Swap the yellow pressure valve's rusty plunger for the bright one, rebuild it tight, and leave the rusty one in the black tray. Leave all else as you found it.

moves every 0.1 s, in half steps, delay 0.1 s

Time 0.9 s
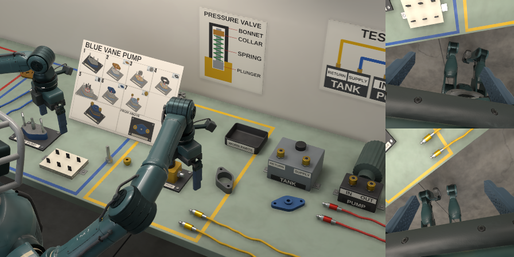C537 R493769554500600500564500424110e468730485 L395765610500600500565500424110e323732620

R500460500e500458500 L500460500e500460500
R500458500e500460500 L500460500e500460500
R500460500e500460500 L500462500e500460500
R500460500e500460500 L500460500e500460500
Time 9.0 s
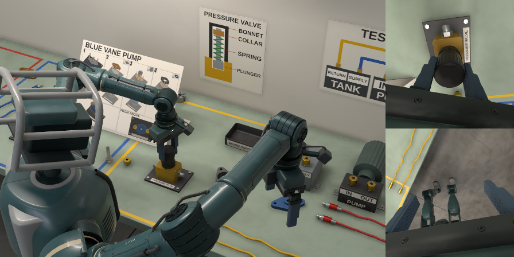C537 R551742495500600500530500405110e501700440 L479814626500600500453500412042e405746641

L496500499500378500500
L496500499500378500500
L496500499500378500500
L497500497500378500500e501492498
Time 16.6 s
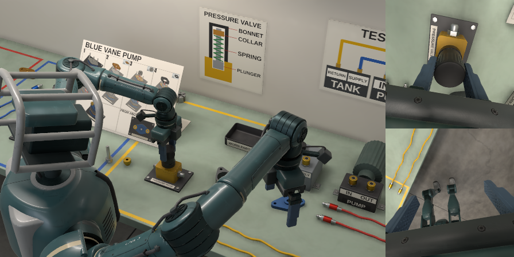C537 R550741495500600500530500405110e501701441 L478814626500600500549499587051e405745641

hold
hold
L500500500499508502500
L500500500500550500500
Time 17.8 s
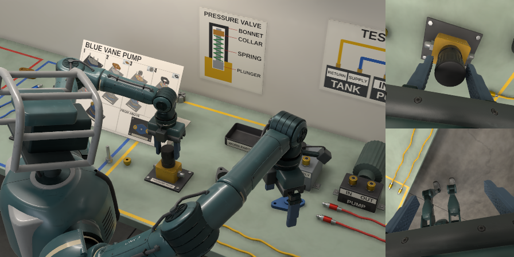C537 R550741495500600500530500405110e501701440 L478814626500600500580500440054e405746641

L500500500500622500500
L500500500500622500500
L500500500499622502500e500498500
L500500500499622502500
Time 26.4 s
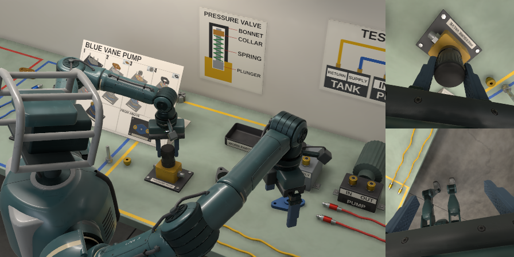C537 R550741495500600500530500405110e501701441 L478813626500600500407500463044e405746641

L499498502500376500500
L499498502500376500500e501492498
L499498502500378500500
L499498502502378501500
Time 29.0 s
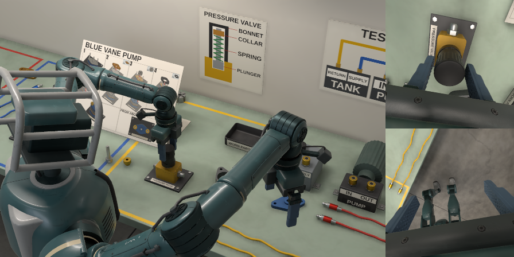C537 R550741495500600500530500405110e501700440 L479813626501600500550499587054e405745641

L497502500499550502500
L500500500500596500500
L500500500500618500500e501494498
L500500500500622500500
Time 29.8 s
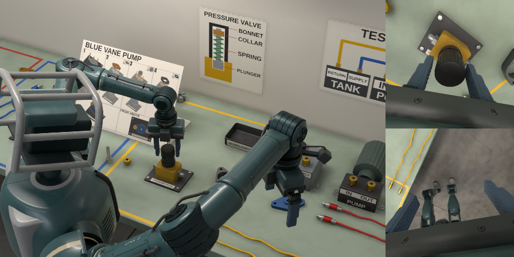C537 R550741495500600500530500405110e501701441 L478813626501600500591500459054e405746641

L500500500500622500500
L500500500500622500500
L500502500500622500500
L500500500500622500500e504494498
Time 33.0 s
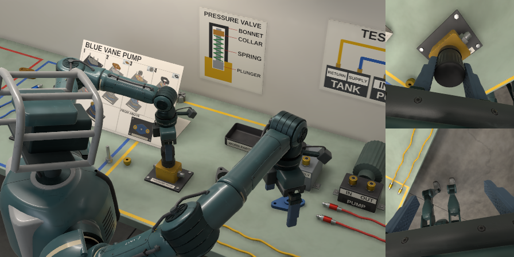C537 R550741495500600500530500405110e501701440 L479813626500600499548499412042e405746641

L498494499502376501500
L498494499502378501500e500496500
L498494499502378501500
L498494499502378501500
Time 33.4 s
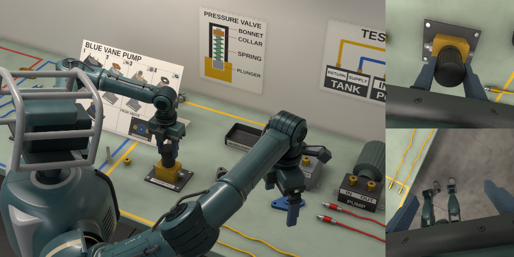C537 R550741495500600500530500405110e501700440 L479813626501600500598499482042e404746641

L498494499502376501500e504492498
L498492499500378503500
L498492499500378503500
L498492499499384502500
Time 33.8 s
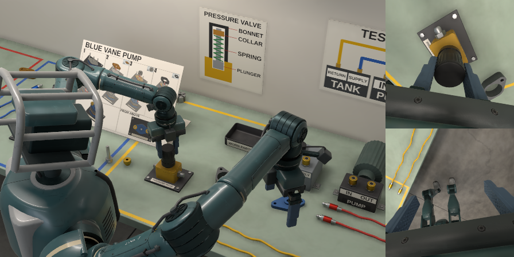C537 R551741495500600500530500405110e501701441 L478813626501600500582499557042e405745641

L500492500499426502500
L500498500
L500500500500496500500
hold
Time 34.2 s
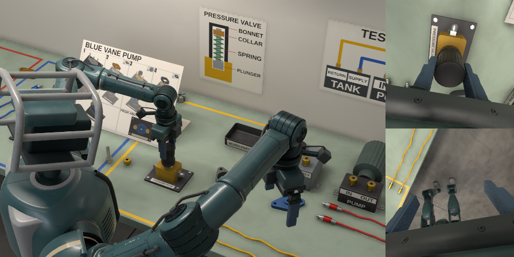C537 R550741495500600500530500405110e501701441 L478812626500600500550500587042e405745641

L500496500
L500478500
L500456500
L500434500
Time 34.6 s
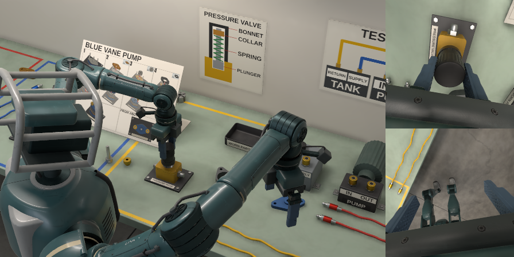C537 R550741495500600500530500405110e501701441 L478809626500600500550500587042e404745641

L505424504500506500500
L529442525500530500500e525472498
L557470548502558501500
L572500564502572501500
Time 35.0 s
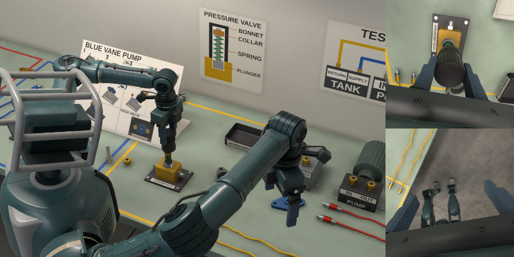C537 R550741495500600500530500405110e501701440 L482796630500600500562500578042e409740640

L577522567500574500500
L574538568498574499500
L569550564501576498500
L557570551501576498500
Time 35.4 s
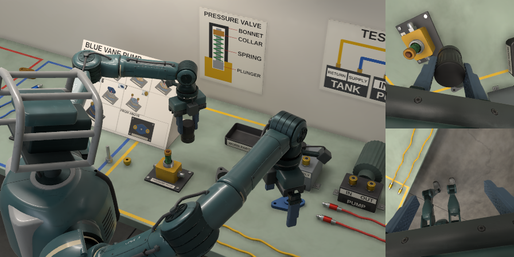C537 R550741495500600500530500405110e501701440 L500803645500600500596500528042e425740638

L541586538501574498500e556528490
L523596522500570500500e542532491
L509594511500560500500e526534494
L500578503501536498500e515528497
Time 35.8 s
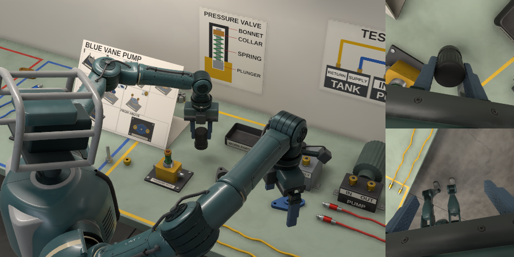C537 R550741495500600500530500405110e501701440 L506819650500600500599500483042e435746636

L499554502501514498500e508524499
L498528499e503516500
Le500506500
hold
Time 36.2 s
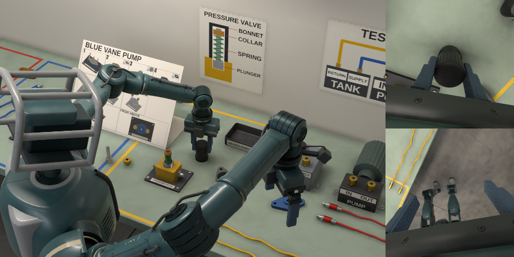C537 R550741495500600500530500405110e501701440 L506828650500600501596500472042e436749636

hold
L500506500500500500522
hold
hold
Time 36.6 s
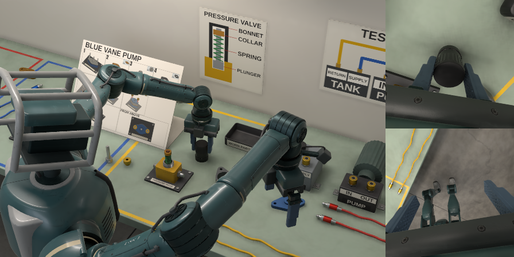C537 R550741495500600500530500405110e501701440 L506829650500600500596500472054e436750636

hold
hold
hold
L500498500
L500486500
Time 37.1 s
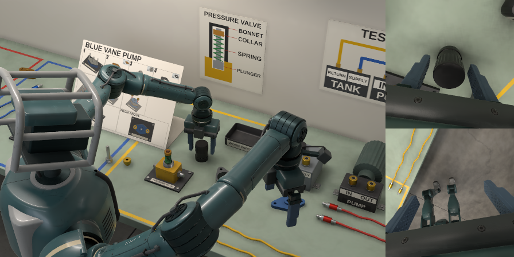C537 R550741495500600500530500405110e501701440 L506829650500600500596500472064e436750636

L500474500
L500460500
L497452497499500502480
L489440488e478472505
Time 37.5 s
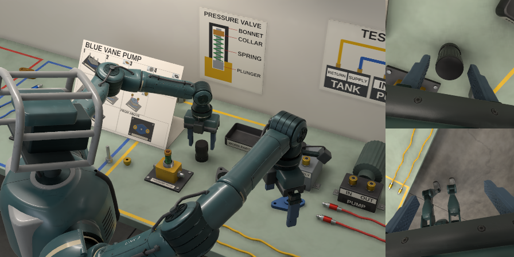C537 R550741495500600500530500405110e501701440 L506820650500600500596500472056e434747637

L475436477e459466508
L455442460
L440454447500500500500
L433464440
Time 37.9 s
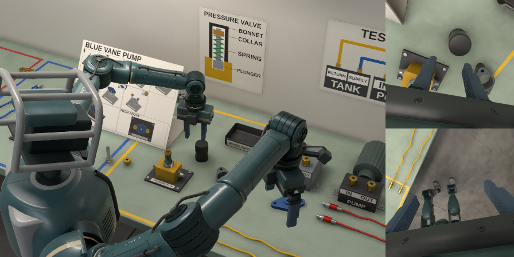C537 R550741495500600500530500405110e501701441 L497809642500600500596500472044e422742639

L430470438
L431476439
L437482444
L452496457
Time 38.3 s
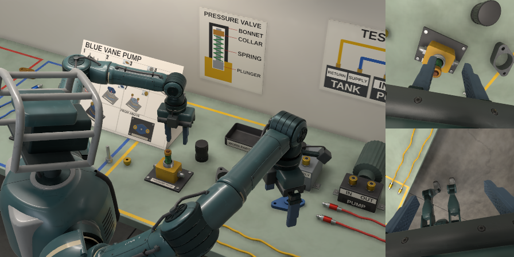C537 R550741495500600500530500405110e501701441 L481804629500600501596500472044e407744641

L469508471
L484510484
hold
hold
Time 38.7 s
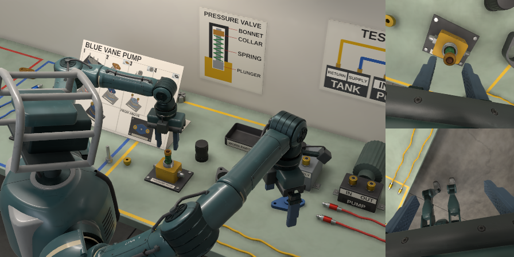C537 R550741495500600500530500405110e501701441 L478805626500600500596500472044e404745641

hold
hold
L499514502
L499528502
L502532501
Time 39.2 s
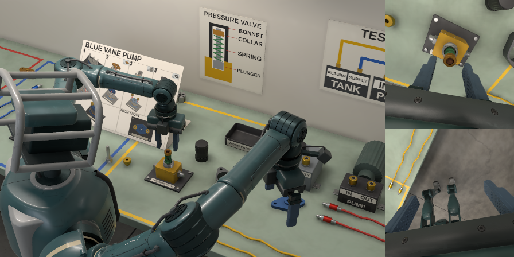C537 R550741495500600500530500405110e501701441 L478809626500600500596500472044e404746641

L502526501
L500516500
hold
hold
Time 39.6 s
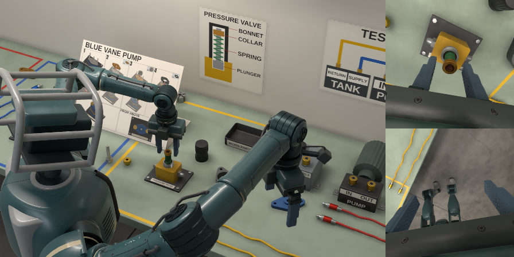C537 R550741495500600500530500405110e501701441 L479812626500600500596500472044e405746641

L500500500498500499460
L500500500498500499460e498492499
L500500500500500500460
hold
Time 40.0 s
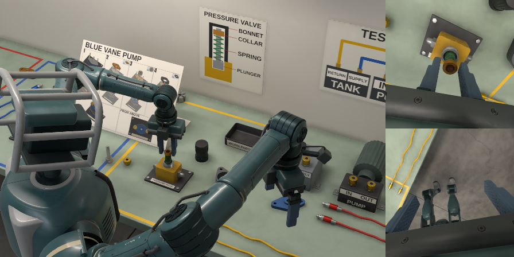C537 R550741495500600500530500405110e501701441 L479811626500600500596500472022e405745641

hold
hold
L500496500
L500478500
L500460494
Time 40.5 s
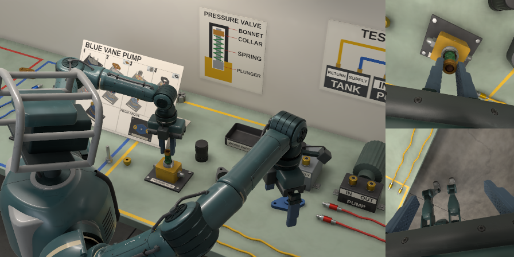C537 R550741495500600500530500405110e501701441 L479810626500600500596500472022e404745641

L500462469
L500476438
L503498413
L500518403
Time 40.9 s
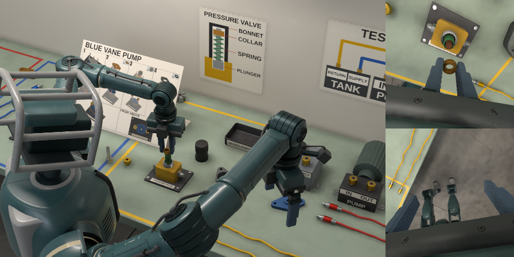C537 R550741495500600500530500405110e501701441 L479805612500600500596500472022e408743641

L499536402
L499550408
L499570426e559500495
L500584448e555508494
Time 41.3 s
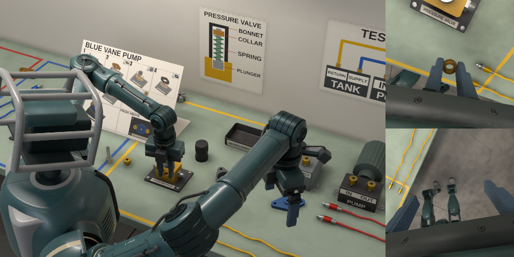C537 R550741495500600500530500405110e501701441 L478818594500600500596501472022e420742640

L499594470e542520496
L499594489e536530494
L498576499
L500552500
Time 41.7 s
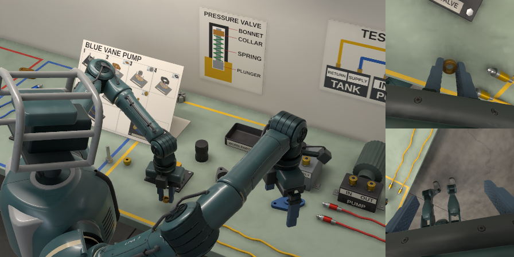C537 R550741495500600500530500405110e501701440 L478836592500600500596500472022e428747639

L500526500
hold
hold
L500500503500500500518
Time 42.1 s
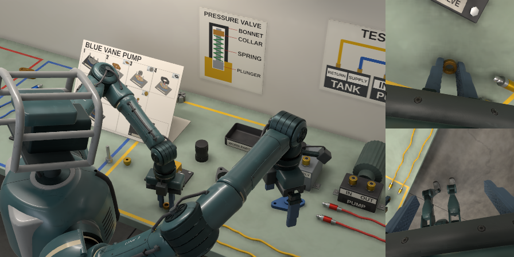C537 R550741495500600500530500405110e501701440 L478838592500600500596500472022e429749638

hold
L500500500
hold
L500498500
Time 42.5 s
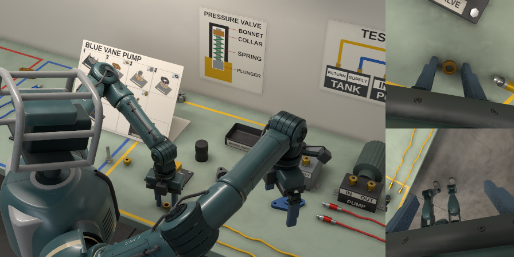C537 R550741495500600500530500405110e501701440 L478838592500600500596500472040e429749638

L500486500
L500470500
L502452501
L500438506
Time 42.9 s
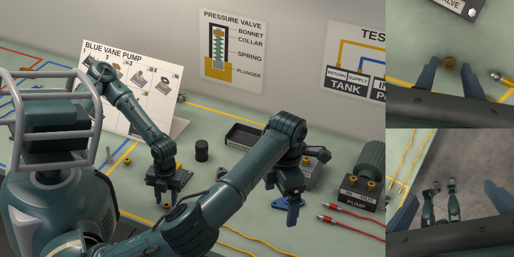C537 R550741495500600500530500405110e501701440 L478830592500600500596500472040e427747639

L501422514
L501412527
L501416545
L500426562
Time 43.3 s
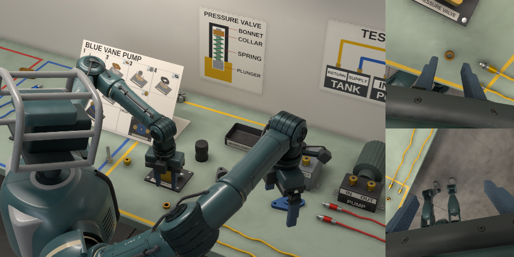C537 R550741495500600500530500405110e501701440 L478814598500600500596500472040e417743640

L500444581
L499460591
L499474594
L500484587
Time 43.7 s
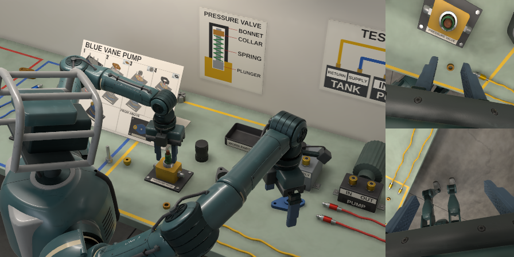C537 R550741495500600500530500405110e501701440 L478804618500600499596500472040e406745641

L501498567
L499508544
L500510521
hold
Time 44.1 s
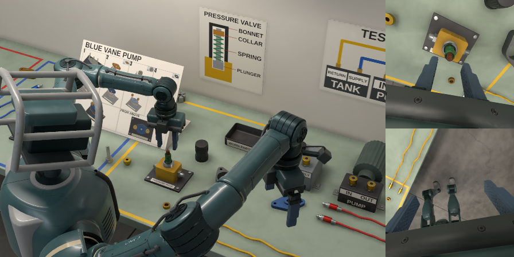C537 R550741495500600500530500405110e501701440 L478805626500600499596500472040e404746641

hold
hold
L500514500
L500528500
L500542500
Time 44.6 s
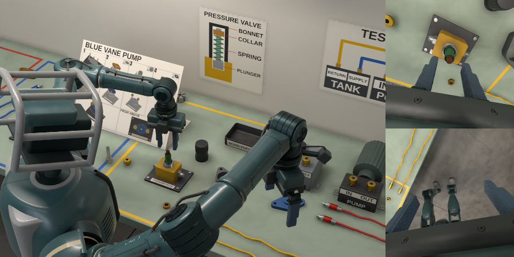C537 R550741495500600500530500405110e501701440 L479807626500600500596500472040e404746641

L500548500e506498500
L500542500e504500501
L500530500e506500500
L498516499e503500500
